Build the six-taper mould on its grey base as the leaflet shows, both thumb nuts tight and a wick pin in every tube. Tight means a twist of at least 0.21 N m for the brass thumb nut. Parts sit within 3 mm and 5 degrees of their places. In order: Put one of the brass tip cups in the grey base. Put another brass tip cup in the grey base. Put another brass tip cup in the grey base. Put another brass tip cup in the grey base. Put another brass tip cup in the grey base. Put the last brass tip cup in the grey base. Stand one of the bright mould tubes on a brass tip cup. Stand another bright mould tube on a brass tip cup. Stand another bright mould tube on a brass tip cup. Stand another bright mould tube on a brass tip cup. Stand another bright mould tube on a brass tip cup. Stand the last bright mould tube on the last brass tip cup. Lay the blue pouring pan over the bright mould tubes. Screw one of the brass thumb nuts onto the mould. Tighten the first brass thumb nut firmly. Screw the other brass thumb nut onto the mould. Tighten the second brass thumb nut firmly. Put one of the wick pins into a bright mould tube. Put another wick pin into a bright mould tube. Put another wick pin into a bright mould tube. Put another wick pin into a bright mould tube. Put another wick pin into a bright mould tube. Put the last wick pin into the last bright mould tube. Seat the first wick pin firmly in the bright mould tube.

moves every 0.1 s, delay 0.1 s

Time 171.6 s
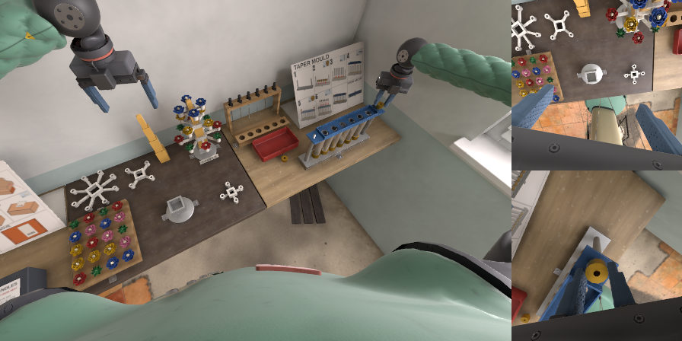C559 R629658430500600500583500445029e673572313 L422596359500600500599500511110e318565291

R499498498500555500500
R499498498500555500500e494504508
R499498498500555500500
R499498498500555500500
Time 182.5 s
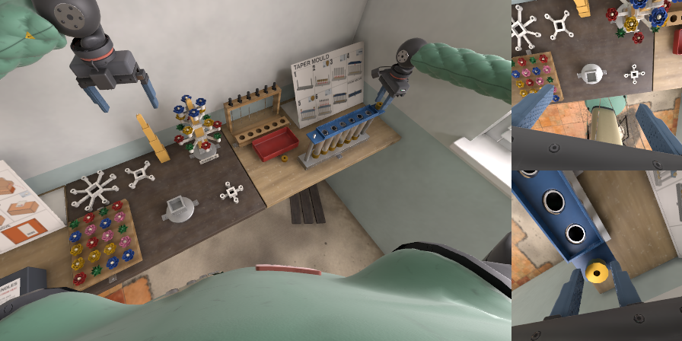C559 R629658429500600500456500590037e673570314 L422596359500600500599500511110e318565291

R499497499500443500500
R499498499500444500500
R499498499500447500500e494500509
R499498499500455500500
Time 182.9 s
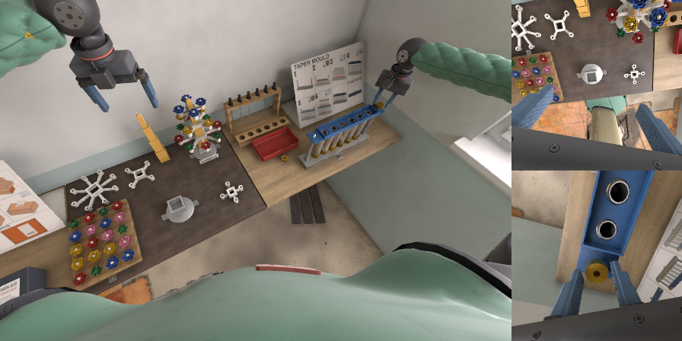C559 R629658430500600500408500538037e673569314 L422596359500600500599500511110e318564291

R499497499500467500500
R499499498500483500500
R500498498501494500500
hold
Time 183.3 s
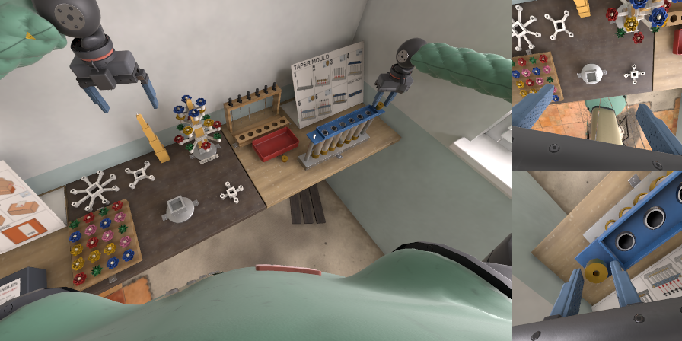C559 R629658430500600500400500499037e673569314 L422596359500600500599500511110e318565291

hold
hold
R498498499500500500463
hold
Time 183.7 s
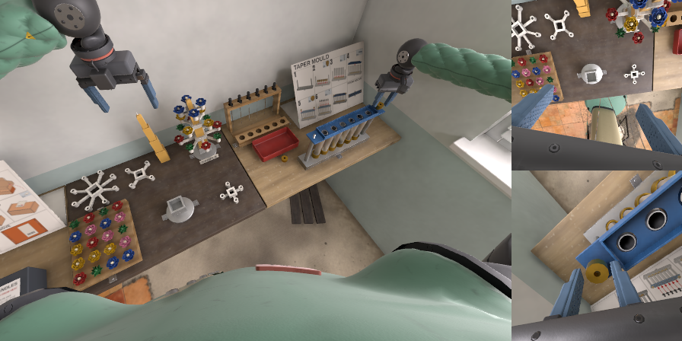C559 R629658430500600500400500499029e673569314 L422596359500600500599500511110e318565291

hold
hold
R499498499500508500500
R499498499500520500500
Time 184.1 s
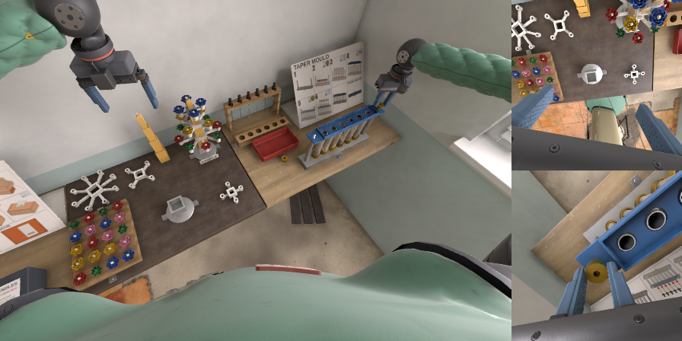C559 R629658430500600500400500503028e673569314 L422596359500600500599500511110e318565291

R499498498500535500500
R499498498500547500500e494503508
R499498498500553500500
R499498498500556500500
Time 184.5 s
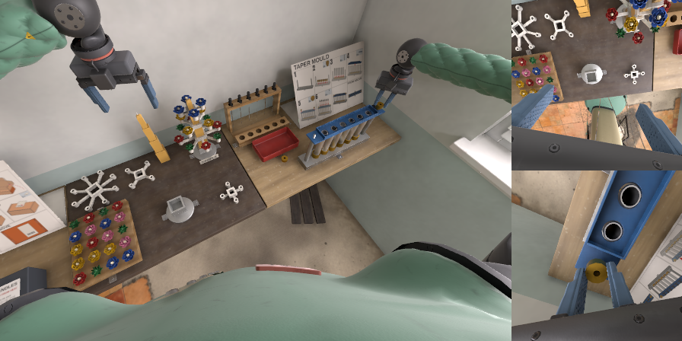C559 R629658429500600500420500560027e673569314 L422596359500600500599500511110e318565291

R499498498500557500500
R499498498500556500500e494504508
R499498498500556500500
R499498498500556500500
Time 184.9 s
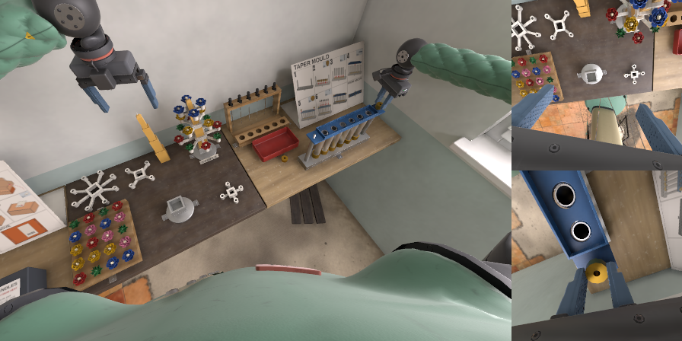C559 R629658429500600500499500600027e673570314 L422596359500600500599500511110e318565291

R499498498500555500500e494505508
R499498498500557500500
R499498498500557500500
R499498498501556500500
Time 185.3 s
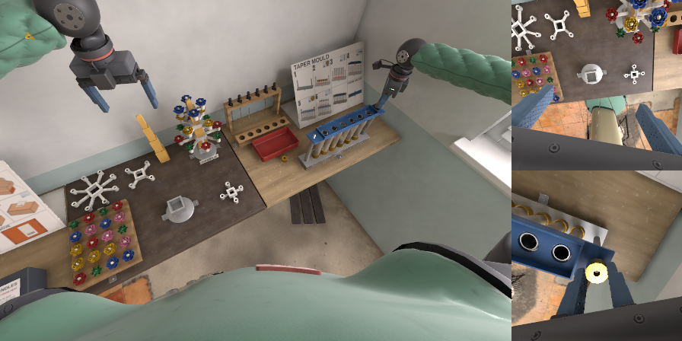C559 R629658429500600500565500576027e673571313 L422596359500600500599500511110e318565291

R499498498501555500500e495504507
R499498498500556500500
R499498498500557500500
R499498498500556500500e494505508
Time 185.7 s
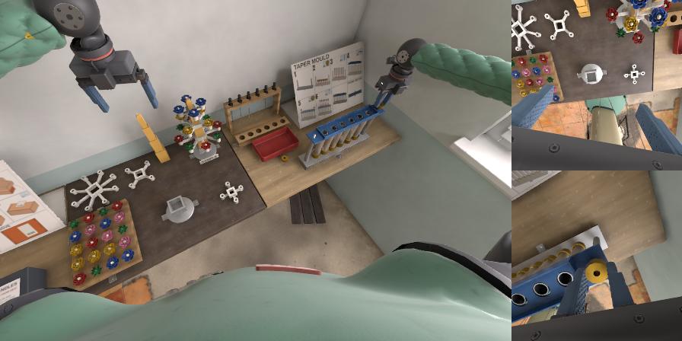C559 R629658430500600500600500505027e673572313 L422596359500600500599500511110e318565291

R499498498500555500500
R499498498500556500500
R499498498500557500500
R499498498500555500500e494504508
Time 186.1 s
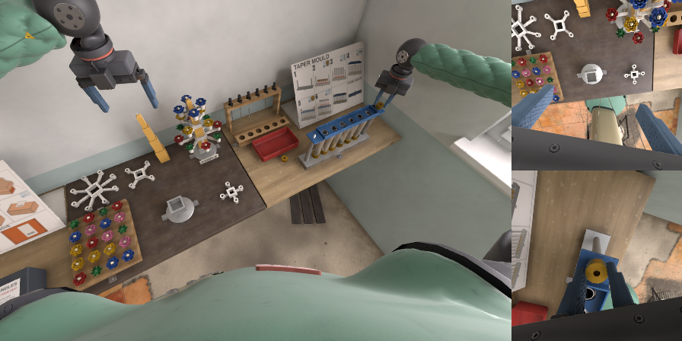C559 R629658429501600500566500425027e673573313 L422596359500600500599500511110e318565291

R499498498500556500500
R499498498500557500500
R499498498501556500500
R499498498501556500500e495506506
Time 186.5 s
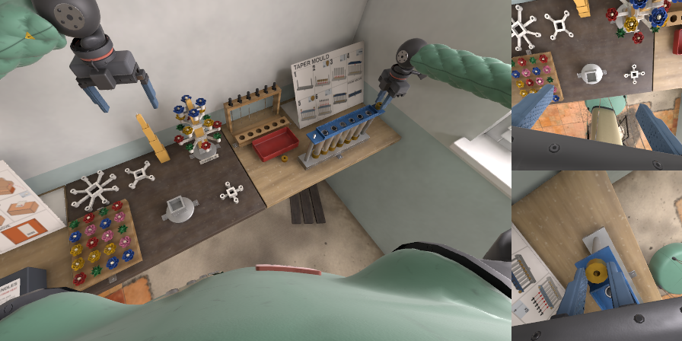C559 R629658429500600500491500400027e673574313 L422596359500600500599500511110e318565291

R499498498501550500500
R499498498500540500500
R499498498500525500500
R499498498500511500500
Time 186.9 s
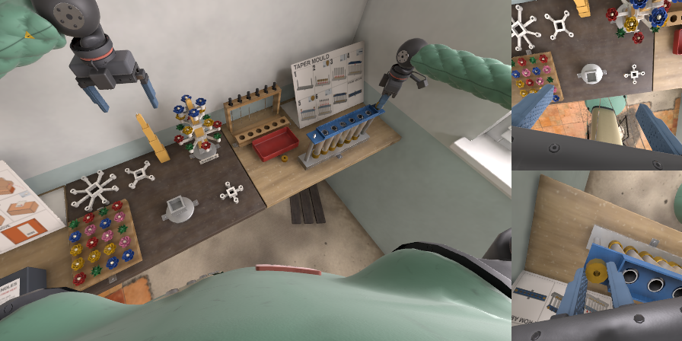C559 R629658429500600500445500416027e673574312 L422596359500600500599500511110e318564291

R499498498500503500500
hold
hold
R499498498500499500510
R499498498500497500500
